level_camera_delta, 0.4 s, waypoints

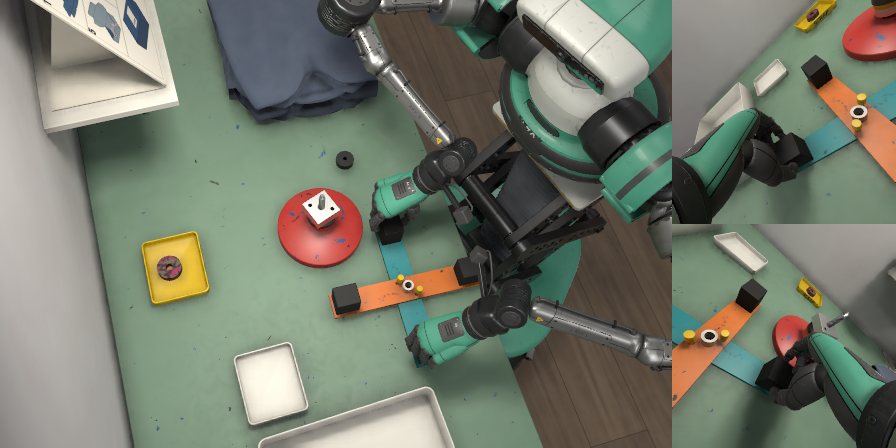R 168 1315 616, 0 100 0, -97 0 -26, 26, tips 15 19 124, 15 75 126, 6 43 74, -10 40 66, -22 39 60. L 230 1314 378, 0 100 0, 97 0 25, 25, tips 15 -19 124, 15 -75 125, 6 -43 75, -10 -40 66, -21 -39 59. Camera 1369, 4 91 42, 100 -5 0

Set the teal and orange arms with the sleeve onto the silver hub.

R500505501498500500481t502520495i503478495m500500497r500500497l501500498 L500505500500500499481t502480496i503521496m500500497r500500497l500500498
